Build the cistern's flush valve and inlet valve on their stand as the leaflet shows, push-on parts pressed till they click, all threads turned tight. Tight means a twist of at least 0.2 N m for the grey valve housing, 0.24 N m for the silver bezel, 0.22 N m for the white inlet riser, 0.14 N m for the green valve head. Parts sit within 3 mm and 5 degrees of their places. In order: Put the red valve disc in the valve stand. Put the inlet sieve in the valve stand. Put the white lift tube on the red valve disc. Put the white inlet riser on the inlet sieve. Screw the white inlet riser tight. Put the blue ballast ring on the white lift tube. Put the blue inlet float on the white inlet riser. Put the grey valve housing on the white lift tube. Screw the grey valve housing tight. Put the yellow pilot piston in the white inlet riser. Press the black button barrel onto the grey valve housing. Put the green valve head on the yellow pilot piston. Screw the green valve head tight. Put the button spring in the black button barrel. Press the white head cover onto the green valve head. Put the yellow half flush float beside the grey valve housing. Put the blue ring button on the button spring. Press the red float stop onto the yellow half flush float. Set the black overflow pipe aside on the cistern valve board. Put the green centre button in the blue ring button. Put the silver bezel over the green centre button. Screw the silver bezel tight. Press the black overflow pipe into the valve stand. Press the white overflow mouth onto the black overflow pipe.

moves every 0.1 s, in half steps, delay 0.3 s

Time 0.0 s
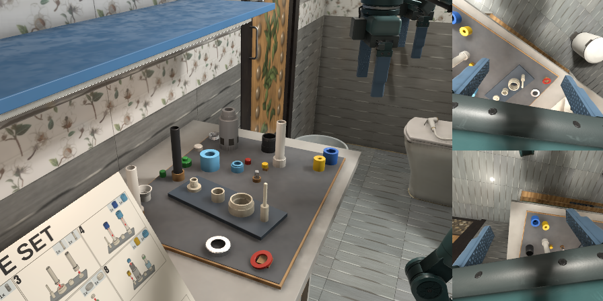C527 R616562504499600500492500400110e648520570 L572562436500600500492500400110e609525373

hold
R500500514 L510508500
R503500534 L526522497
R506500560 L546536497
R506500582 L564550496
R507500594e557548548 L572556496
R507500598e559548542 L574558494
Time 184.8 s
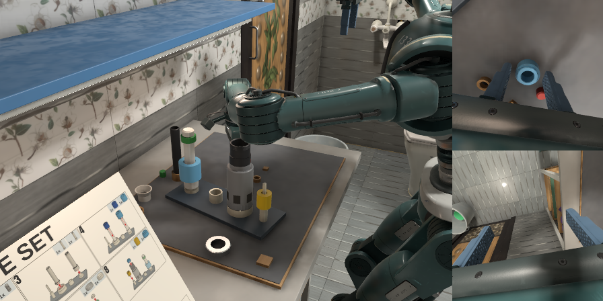C527 R597562570499600500455500411110e660537599 L511639496500600500484500599049e520572422

hold
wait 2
L500480498
L502458494
L500434480
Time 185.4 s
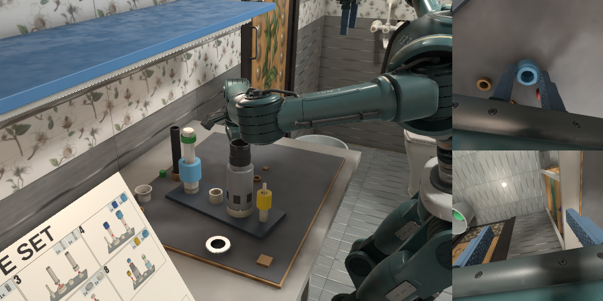C527 R597562570499600500455500411110e660537599 L511639496500600500484500599035e520572422

L501422462
L502414448500500502500
L501414440
L501416436
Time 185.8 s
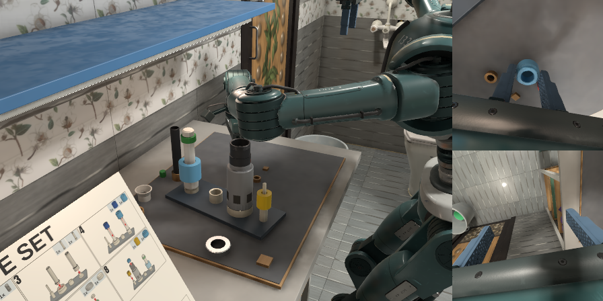C527 R597562571499600500455500411110e660537599 L511631494500600500484500599035e519569419

L503418434498500500500
L505418433e517458440
L507420431
L508424429
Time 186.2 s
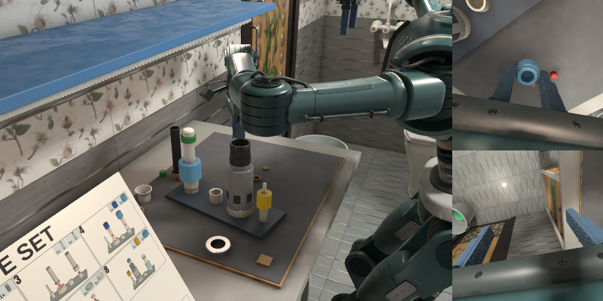C527 R597562570499600500455500411110e660537599 L511613482498600501484499599035e520561406

L508430425500500498500
L502442422
L498456422500498498500
L492476428
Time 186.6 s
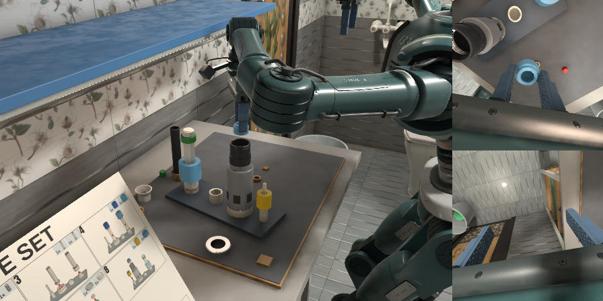C527 R597562570499600500455500411110e660537599 L512596467498600500484499599035e525553393

L491496439
L493514456
L494524474
L497520490
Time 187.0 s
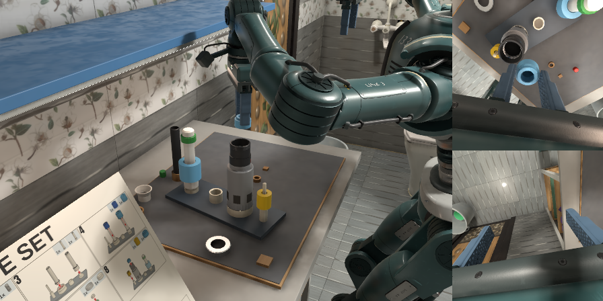C527 R597562570499600500455500411110e660537599 L512586451499600501483499599035e532552381

hold
hold
hold
L498510500
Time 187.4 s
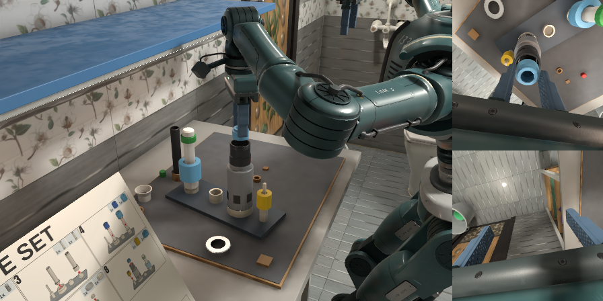C527 R597562570499600500455500411110e660537599 L511589444499600500483499599035e535554375

L498520500
L498524500
L500522500
L500514500
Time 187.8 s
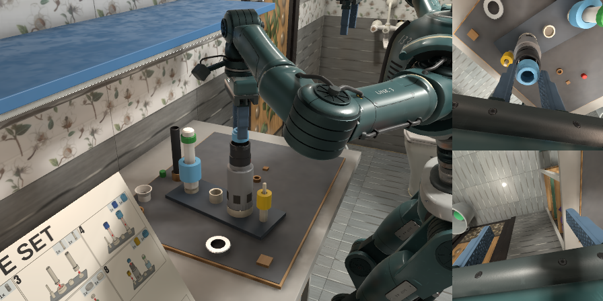C527 R597562570499600500455500411110e660537599 L511591444499600500483500599035e535554375

hold
hold
L500500500500500498510
L500500500500500498509
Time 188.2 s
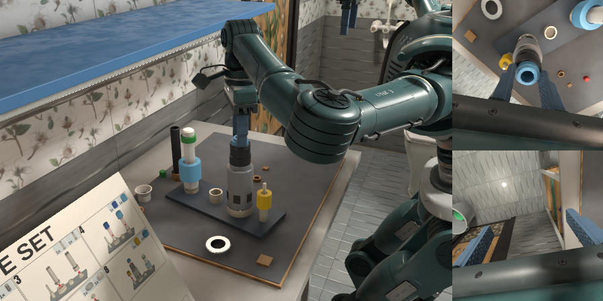C527 R597562570499600500455500411110e660537599 L510595444499600500483500599035e536556375

L500500500500500500500
hold
L504498500
L520498504
L537496507
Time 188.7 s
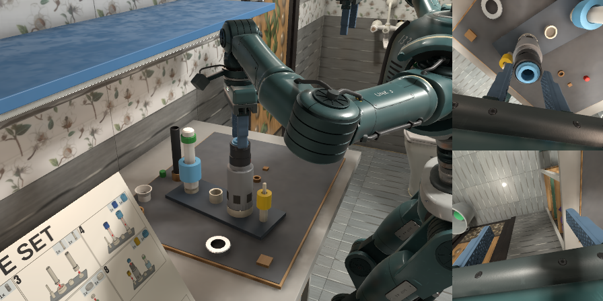C527 R597562570499600500455500411110e660537599 L510595444500600500483500599044e536556375

L547496510
L547500514500502500487
L535514533500506500500
L518532553500510500500
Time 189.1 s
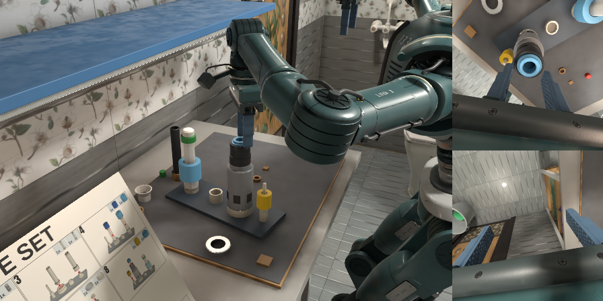C527 R597562570499600500455500411110e660537599 L514594445499600500483500599044e536556374

L508550574500514498500e460506555
L501560586500520498500e455508570
L497564591500524500500
L495564591500526500500
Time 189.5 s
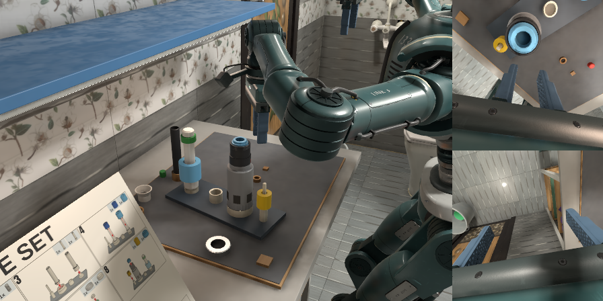C527 R597562570499600500455500411110e660537599 L522597452499600500487500599031e533556378

L493564591502528500500
L491566593502528500500
L491566591502528500500
L491566591502526502500
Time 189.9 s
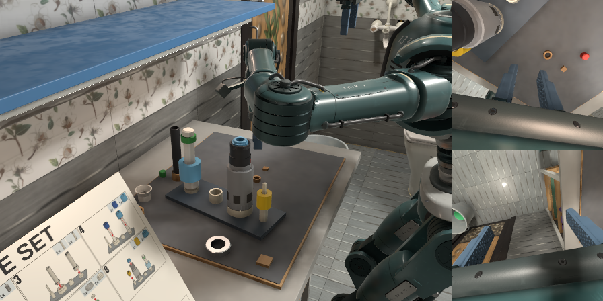C527 R597562570499600501455500411110e660537599 L522610471500600500503500600031e524559395

L489564589500524502500
L489560583500520500500
L489548569502514500500
L492536549502510502500
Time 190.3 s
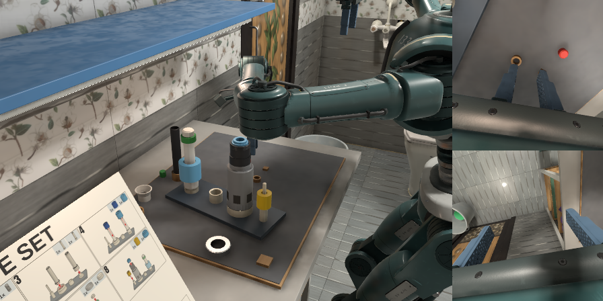C527 R597562570499600501455500411110e660537599 L520624490500600501523499597031e519566414

L496518524
hold
hold
hold
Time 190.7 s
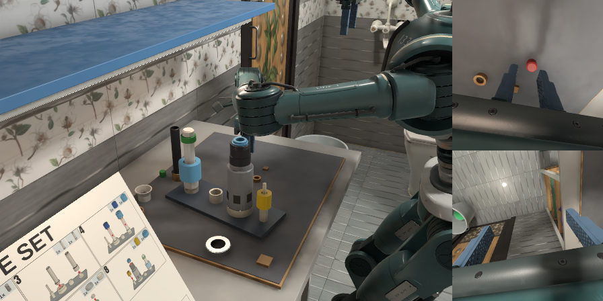C527 R597562570499600500455500411110e660537599 L519635505500600500534499594031e520571430

L498500500
L498502500
L500512500
L500522500
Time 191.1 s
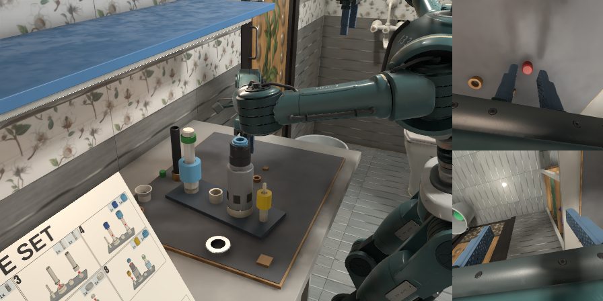C527 R597562570499600500455500411110e660537599 L518636506500600501535499594031e520572430

L500526500
L500522500
L500514500
hold
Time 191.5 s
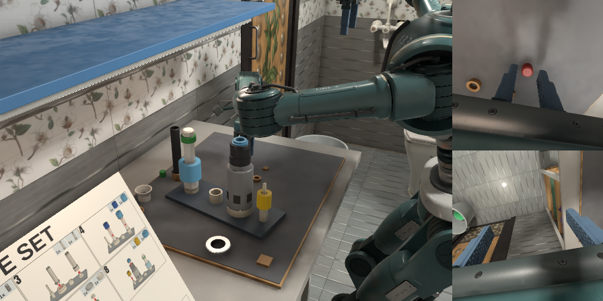C527 R597562570499600500455500411110e660537599 L518638506500600501535499594031e520573431

hold
L500500500500500498469
hold
hold
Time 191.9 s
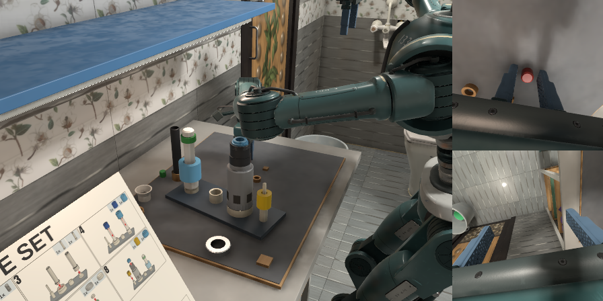C527 R597562570499600500455500411110e660537599 L518641506500600501535499594031e520574431

hold
hold
hold
L500480498
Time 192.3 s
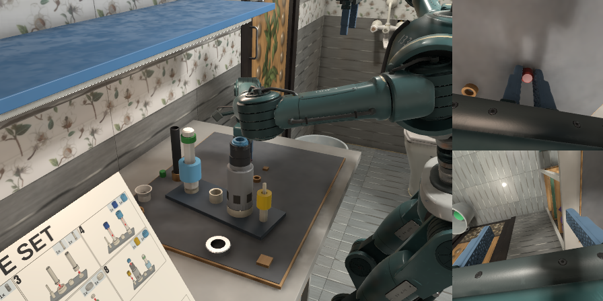C527 R597562570499600500455500411110e660537599 L518641506501600501535499594017e520574431

L500456494
L498432480e492460477
L499422462
L500418446
L503422434
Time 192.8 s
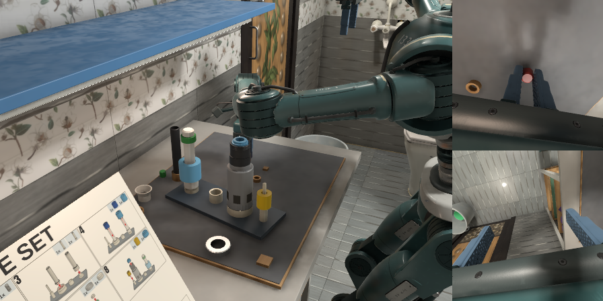C527 R597562570499600500455500411110e660537599 L518637505501600501535499594017e520572430

L506428423
L510434419
L513438417
L515442415
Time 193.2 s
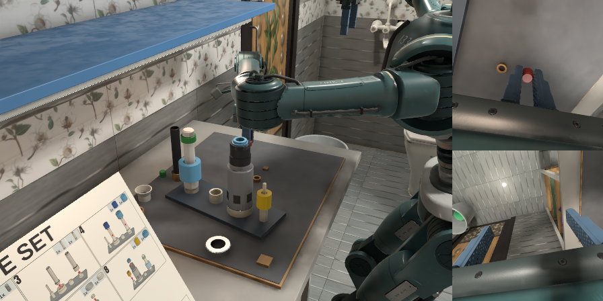C527 R597562570499600500455500411110e660537599 L518620495500600501535499594017e519563419

L519444410
L521450408
L519462404
L514474403
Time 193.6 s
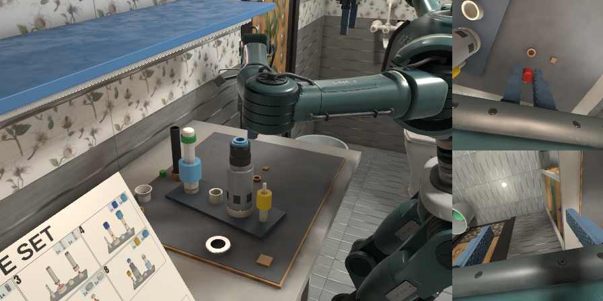C527 R597562570499600500455500411110e660537599 L521606477500600501535499594017e522558401

L506490403
L499502408
L496518422
L495530438
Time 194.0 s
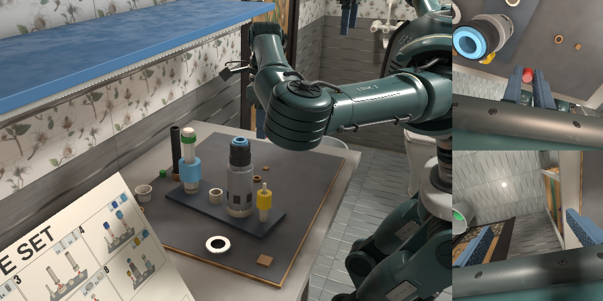C527 R597562570499600500455500411110e660537599 L524598457500600501535499594017e531556382

L496540454
L495548468
L499550482
L499544490
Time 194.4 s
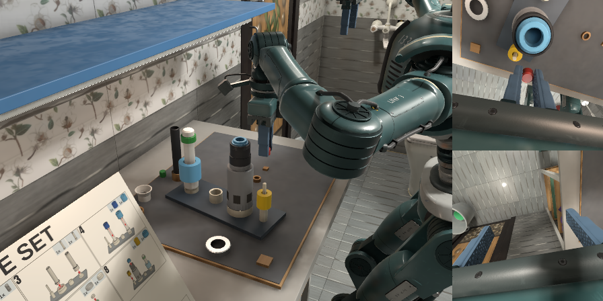C527 R597562570499600500455500411110e660537599 L524601440501600501535499594017e542558367

L500526496
hold
hold
hold
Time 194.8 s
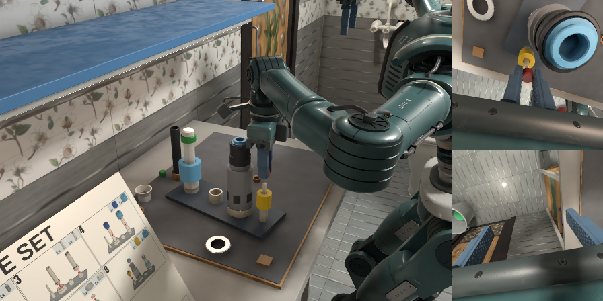C527 R597562570499600500455500411110e660537599 L523611435501600501535499594017e547560363

hold
L498510500
L498522500
L500528500
L500526500
L502526500
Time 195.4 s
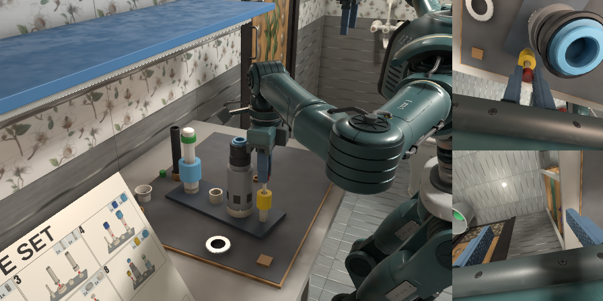C527 R597562570499600500455500411110e660537599 L523613435500600501535499594017e547560363

L502526498
L502528498
hold
hold
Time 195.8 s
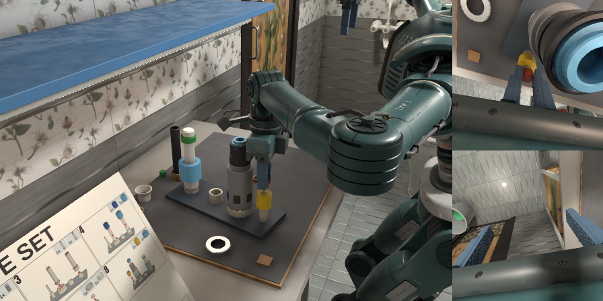C527 R598562570499600500455500411110e660537599 L523616435500600501535499594017e547561363

L502520500
L502514500
L500508500
L500502500500500498510
L500500500500500498509
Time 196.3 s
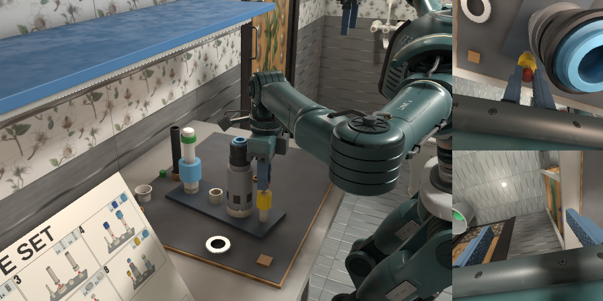C527 R598562571499600500455500411110e660537599 L523617435499600501535500594017e547561363

hold
hold
L502498500
L519498492
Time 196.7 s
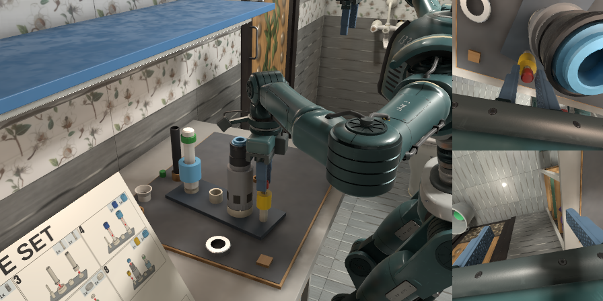C527 R597562570499600500455500411110e660537599 L523617435500600501535499594025e547561363

L539494487
L555492486500502500500
L559492489500506500511
L549494506500508500500
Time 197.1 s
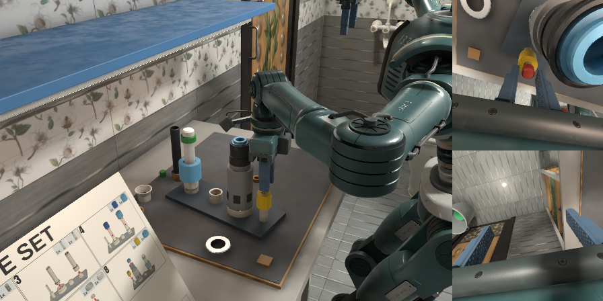C527 R597562570499600500455500411110e660537599 L526616434501600501535499594026e548561363

L532496530500510500500
Re502500500 L513498557500514500500e441498545
L496500579500520500500
L479502594500526502500
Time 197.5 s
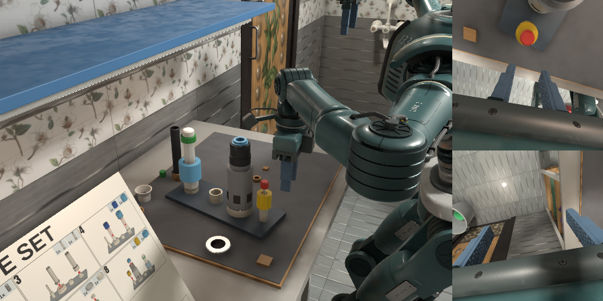C527 R598562570499600500455500411110e660537599 L537615434500600501539499592037e552560359

L468504601502530502500
L460502601502532502500
L456500600502534502500
L449498596502536502500
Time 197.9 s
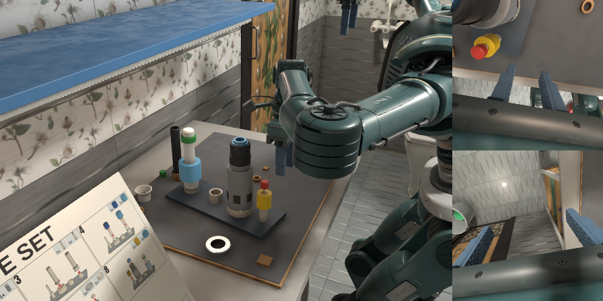C527 R597562570499600500455500411110e660537599 L535615451500600500553500585037e537561373

L443498593502538502500
L435502587502538500500e472498580
L426506580502536500500e480498574
L417512569502536502500e485498567
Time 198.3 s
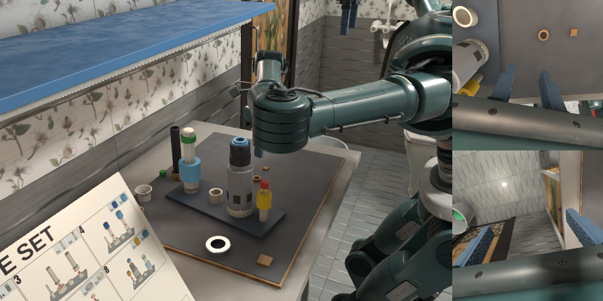C527 R597562570499600501455500411110e660537599 L525615472499600501573500569037e525562393

L410518557500536502500e489504567
L406520550500534500500
L401520544500530500500
L399518538500528502500
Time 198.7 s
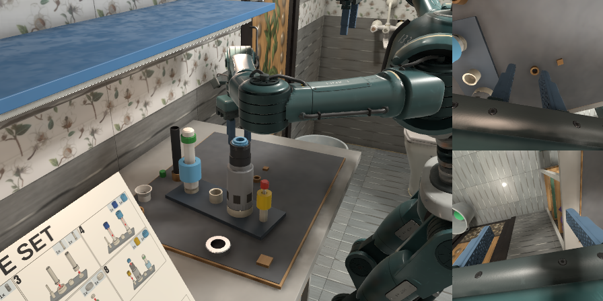C527 R597562570499600500455500411110e660537599 L510617488500600502589499547037e520562411

L398514534500526502500
L402510526500520502500
L409508519498514502500
L424506500498508502500
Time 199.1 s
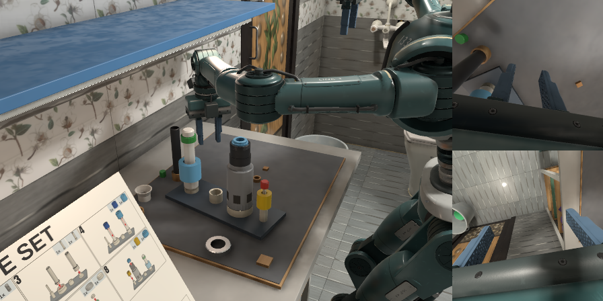C527 R597562570499600501455500411110e660537599 L489621498500600501597499526037e519563426

L442506482
L463506465
L483506459
L493504466
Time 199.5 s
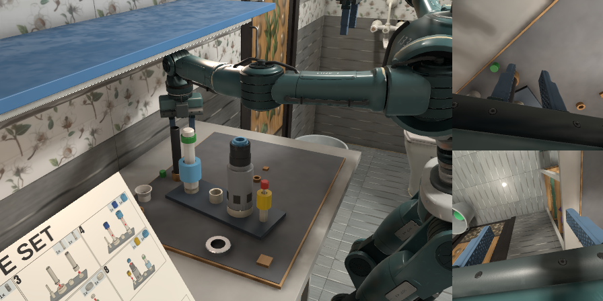C527 R597562571499600500455500411110e660537599 L474622502500600500599500517037e521564443

hold
hold
hold
L505502484
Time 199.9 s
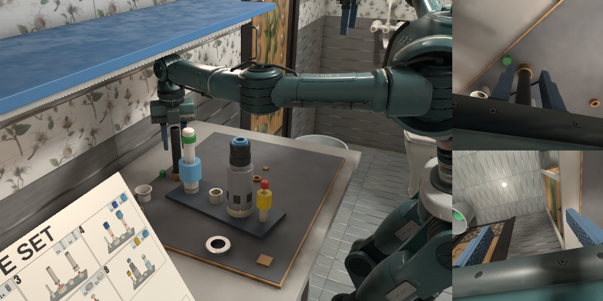C527 R597562570499600500455500411110e660537599 L469623494499600500599501517037e520565439

L509504465500502498500
L509504457
L507504465
L505502482
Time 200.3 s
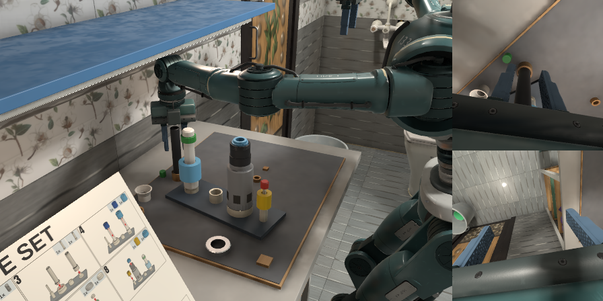C527 R597562571499600500455500411110e660537599 L469623492499600500599501517037e520565437

hold
L500500500
L500500498500500500477
hold
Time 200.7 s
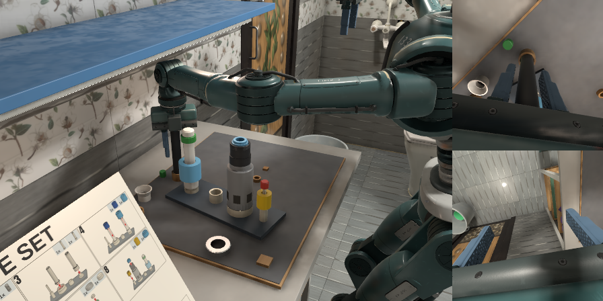C527 R597562570499600500455500411110e660537599 L471624486500600500599500516037e519565428

hold
hold
hold
hold
hold
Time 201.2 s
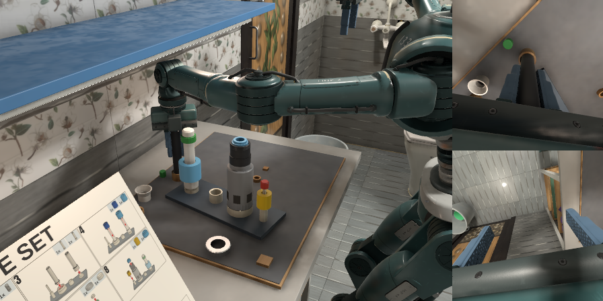C527 R597562570499600500455500411110e660537599 L471624486500600500599500516023e519565428

hold
L498484502
L498470502
L500460500
L506460500500498500500
L522472500502494500500
L544490501500490500500
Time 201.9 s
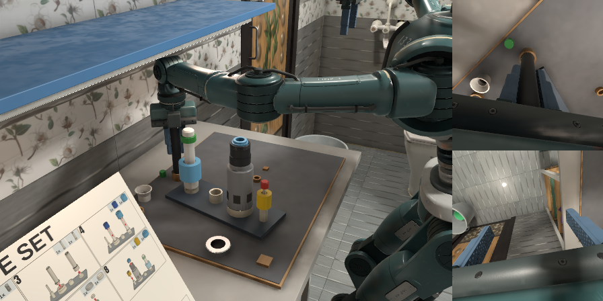C527 R597562570499600500455500411110e660537599 L470621486500600500599500516023e519564428

L570504498500484500500
L592510497500476500500
L604508492500468498500
L609504485500464498500
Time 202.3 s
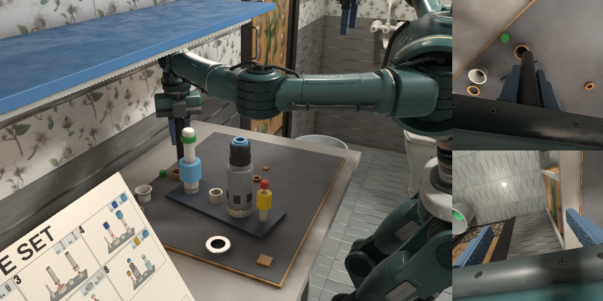C527 R597562570499600500455500411110e660537599 L474615486500600501598500519023e519561424

L609498477500460498500
L606492472500460498500
L604490466500460498500e510490453
L603492464500460498500
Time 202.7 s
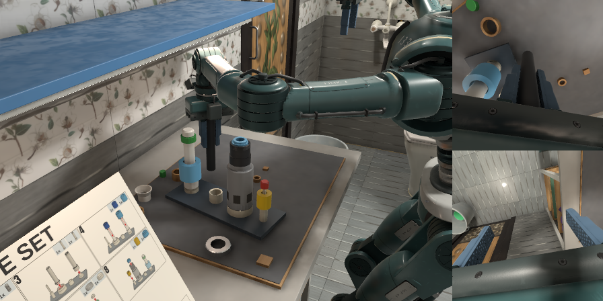C527 R597562570499600500455500411110e660537599 L496617484499600501591500540023e519562412

L603494462500462498500
L597498464498466498500
L580508472498472498500
L561520479500480498500
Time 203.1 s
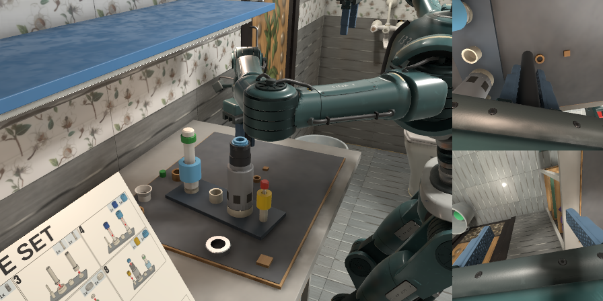C527 R597562570499600500455500411110e660537599 L518615478499600501576500565023e522561401

L537532487500488498500
L517536493500492500500
L506526498
L502510500500498500500
